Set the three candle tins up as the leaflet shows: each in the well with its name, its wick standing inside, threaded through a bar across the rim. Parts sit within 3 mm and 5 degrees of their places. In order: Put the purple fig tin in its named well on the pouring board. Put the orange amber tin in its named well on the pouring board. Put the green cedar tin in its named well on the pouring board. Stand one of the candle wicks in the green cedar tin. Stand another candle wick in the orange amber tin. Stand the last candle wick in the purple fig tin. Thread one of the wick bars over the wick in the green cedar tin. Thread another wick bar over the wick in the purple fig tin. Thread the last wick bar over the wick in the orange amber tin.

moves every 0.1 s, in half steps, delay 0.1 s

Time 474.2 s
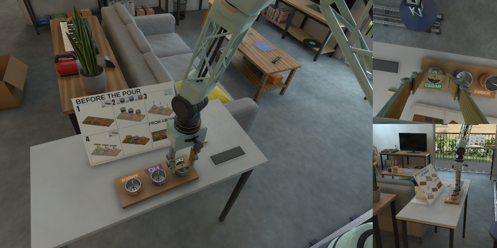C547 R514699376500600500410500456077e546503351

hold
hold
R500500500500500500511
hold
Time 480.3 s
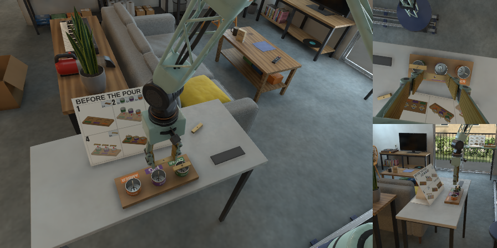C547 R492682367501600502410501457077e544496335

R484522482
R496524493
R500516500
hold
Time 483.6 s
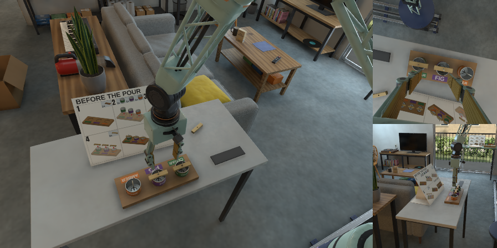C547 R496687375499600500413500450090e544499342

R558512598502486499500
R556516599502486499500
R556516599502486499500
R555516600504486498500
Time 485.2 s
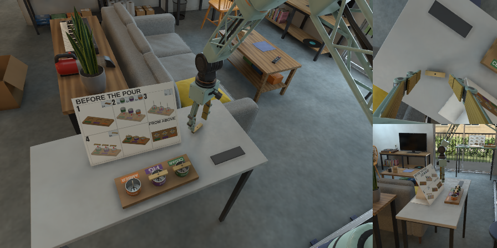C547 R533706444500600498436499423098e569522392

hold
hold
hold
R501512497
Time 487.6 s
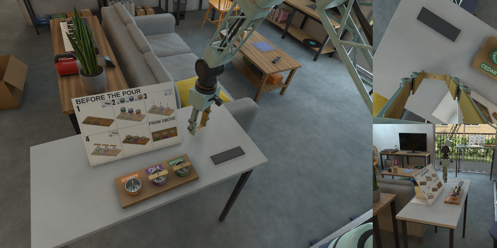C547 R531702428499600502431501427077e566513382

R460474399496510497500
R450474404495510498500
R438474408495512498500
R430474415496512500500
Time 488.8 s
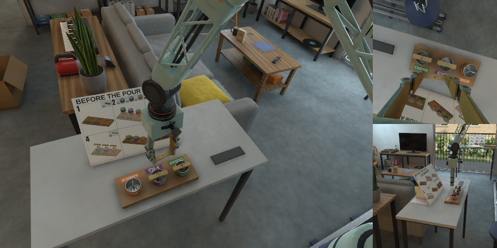C547 R489686375501600501415501447077e541501341

R419476423499510503500
R420478425499510503500
R423484427496510502500
R437498440496510502500
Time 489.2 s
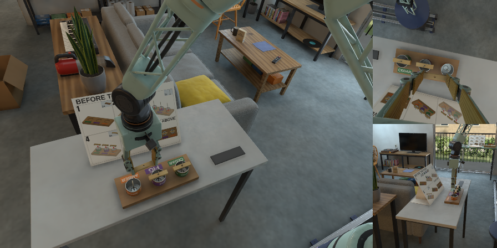C547 R473681359501600501412501453077e535501329

R454512456
R475524477497504504500
R494526492
R500518500499500503500
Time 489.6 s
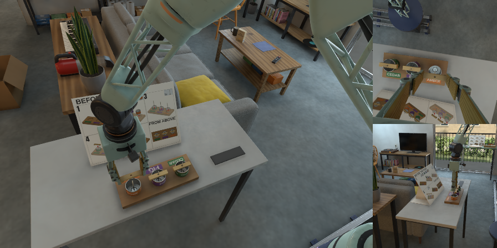C547 R466685353501600500410501457077e530505326

R501506502
hold
hold
R500510500
R500520500
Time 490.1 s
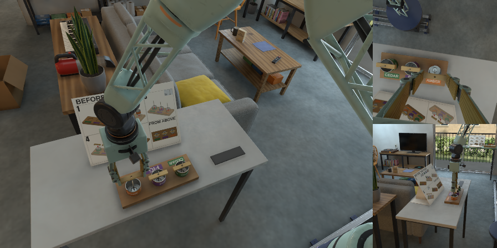C547 R466686353500600500410500456077e530505326

R500528500
R500528500
R500530500
R500530500
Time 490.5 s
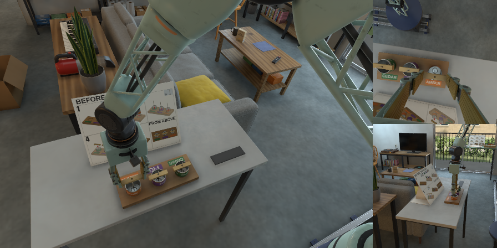C547 R466692353500600500410500456077e526510327

R500528500
R500528500
R500526500
R500520500
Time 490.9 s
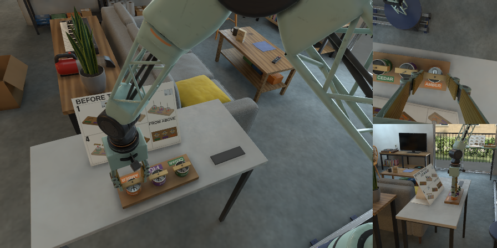C547 R466697353500600500410500456077e524513328

R500510500
hold
hold
R500502500500500500513
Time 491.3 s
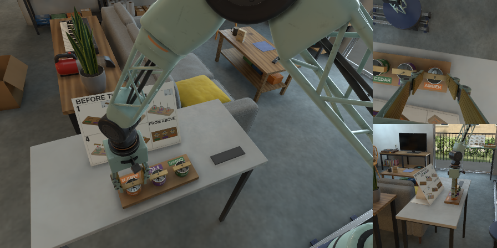C547 R466700353500600500410500456077e523515329

hold
hold
hold
hold
hold
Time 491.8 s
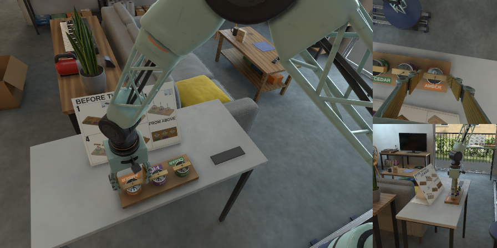C547 R466700353500600500410500456090e523515329

R500498500
R500486500
R502472499
R502444499
R502422499500500500540
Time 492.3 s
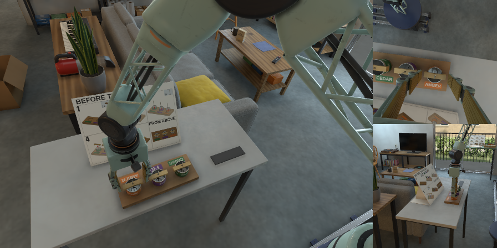C547 R466694353500600500410500456090e526510327

R513404495
R527402488
R541412483
R548430479
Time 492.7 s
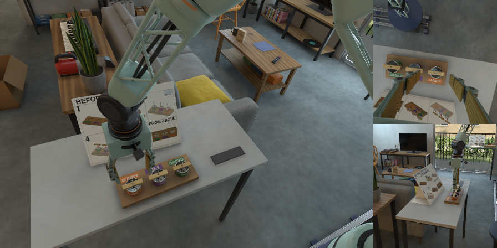C547 R472674351499600501410499456114e538495322

R541454483
R527472488
R512490493
R504498498
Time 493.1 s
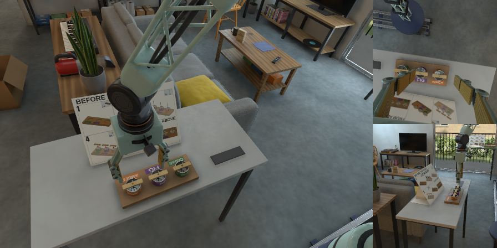C547 R478667348499600501410499456130e544488320

hold
hold
hold
hold
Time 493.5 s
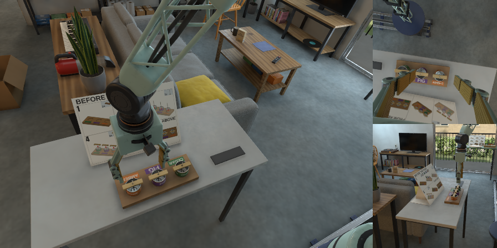C547 R478667348500600500410500456130e544489320

hold
hold
hold
hold
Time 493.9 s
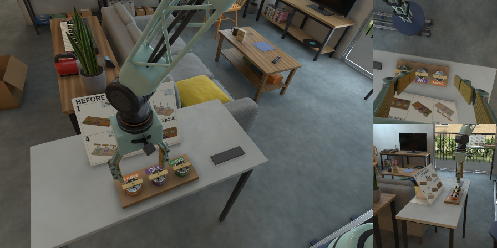C547 R478667348500600500410500456130e544489320

hold
hold
hold
hold
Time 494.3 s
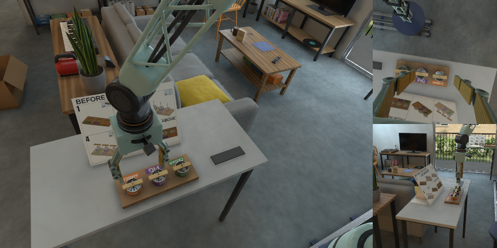C547 R478667348500600500410500456130e544489320

done
